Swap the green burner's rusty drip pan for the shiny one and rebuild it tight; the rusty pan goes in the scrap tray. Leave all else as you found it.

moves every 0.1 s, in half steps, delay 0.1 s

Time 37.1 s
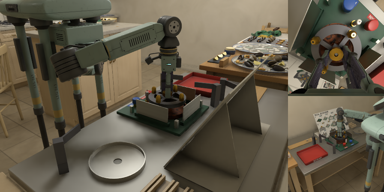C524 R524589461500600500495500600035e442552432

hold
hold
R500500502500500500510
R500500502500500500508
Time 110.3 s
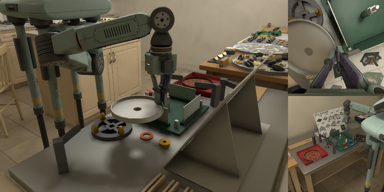C524 R516579425498600500589502545003e429541436

R565494592498522502500
R565496590498520502500
R564496588500520502500e571492511
R564496588500522502500e577506509
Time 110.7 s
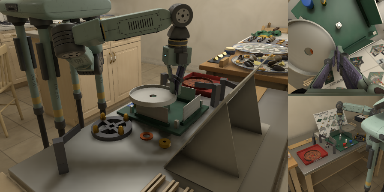C524 R530578445497600499595503530003e442535439

R562498587498520500500
R558504581498518500500
R537522553500512502500
R514536519
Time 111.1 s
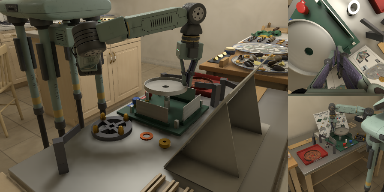C524 R543579463496600499599504516003e458535442

R502528502
R500508500500500500500
hold
hold
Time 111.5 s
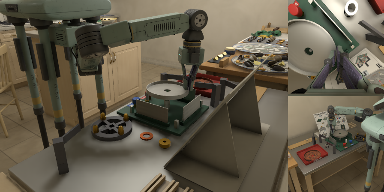C524 R544584464496600499599504515004e460536441

R498500498
R498504498500500500500
R500506498502500500500
R500508498
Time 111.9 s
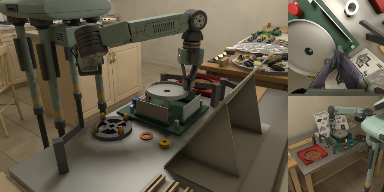C524 R544584464496600499599504515004e460537441

R500510500500500500500
R500510500
R500510500
R500510500
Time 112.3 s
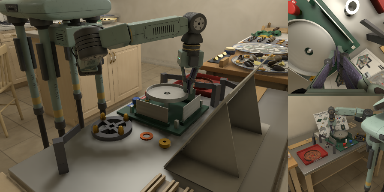C524 R544587463497600500599503515004e459538441

R498510500
R498510500
R500510500
R500510500
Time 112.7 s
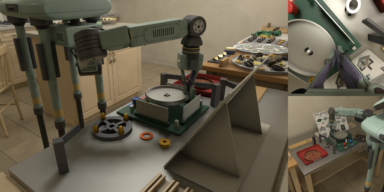C524 R544589463497600500599503515004e459539440

R500510500
R500510500
R500510500
R500510500
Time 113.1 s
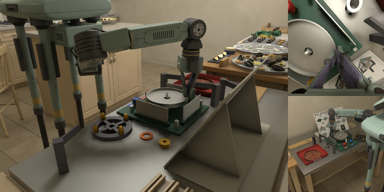C524 R544592463497600500599503515004e459540440

R500510500
R500510500
R498510500
R498510500
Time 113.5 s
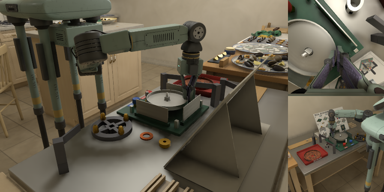C524 R544594463497600500599503515004e459541439

R500510500
R500510500
R500510500
R500510500
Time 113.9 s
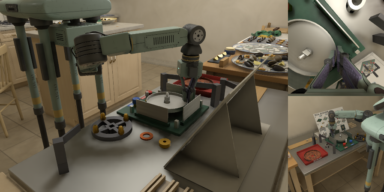C524 R544597463497600500599503515004e459542439

R500510500
R500510500
R500510500
R500510500
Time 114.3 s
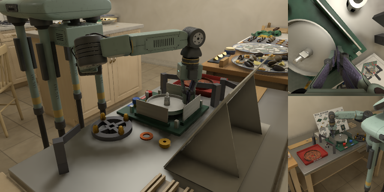C524 R544599463497600500599503515004e459543438

R500510500
R498508500
R498508500
R500510500
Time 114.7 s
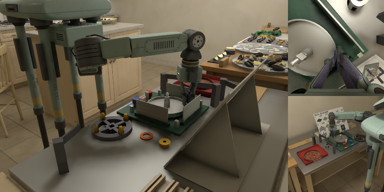C524 R544601463497600500599503515004e459544438

R500512500
R500510500
R500508500
R500506500
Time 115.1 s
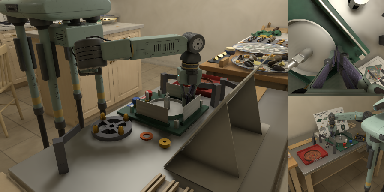C524 R544603463497600500599503515004e459545437

R500500500
hold
hold
hold
hold
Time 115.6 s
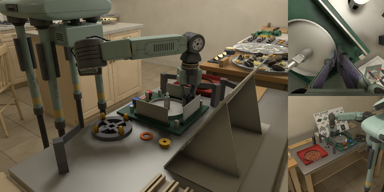C524 R544603463497600500599503515004e459546437

hold
R500500500500500500510
R500500500500500500509
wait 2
R500490500
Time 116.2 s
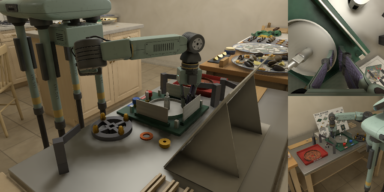C524 R544603463497600500599503515015e459546437

R500468500
R500440500
R500412500
R500396504
